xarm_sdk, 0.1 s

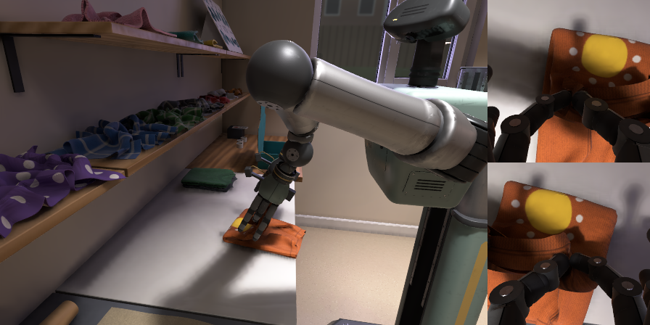R 430 -53 857, 42 13 -90, 15 -99 -7, 0, tips 0 -8 146, 23 78 145, 0 8 147, -23 78 145. L 441 55 856, 42 -12 -90, -14 -99 7, 0, tips 0 12 145, 23 -77 146, 0 -4 147, -23 -77 145. Base. Camera 364 789 1268, 15 -93 -32, -99 -17 2
right.set_servo_cartesian([430.4, -53.5, 857.2, -175.6, -25.6, 6.9])
right.set_gripper_position(0)
right.move_thumb(0.0, -8.4, 145.5)
right.move_index(23.0, 78.4, 144.7)
right.move_middle(0.0, 8.5, 147.2)
right.move_ring(-23.0, 78.2, 144.8)
left.set_servo_cartesian([440.6, 54.9, 856.5, 175.4, -25.8, -6.0])
left.set_gripper_position(0)
left.move_thumb(0.0, 12.2, 145.4)
left.move_index(23.0, -77.2, 145.6)
left.move_middle(0.0, -4.4, 147.4)
left.move_ring(-23.0, -77.4, 145.2)
base.move(0.0, 0.0, 0.0)

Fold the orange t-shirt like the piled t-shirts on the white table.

right.set_servo_cartesian([442.9, -53.3, 877.6, -176.6, -27.9, 6.9])
right.move_thumb(0.0, 25.6, 122.5)
right.move_index(23.0, 78.1, 144.9)
right.move_middle(0.0, -37.5, 109.8)
right.move_ring(-23.0, 77.8, 144.9)
left.set_servo_cartesian([453.0, 54.4, 876.9, 175.6, -28.3, -6.1])
left.move_thumb(0.0, -5.3, 137.2)
left.move_index(23.0, -76.9, 145.5)
left.move_middle(0.0, 21.7, 132.2)
left.move_ring(-23.0, -77.5, 145.1)
base.move(0.0, -0.1, 0.0)
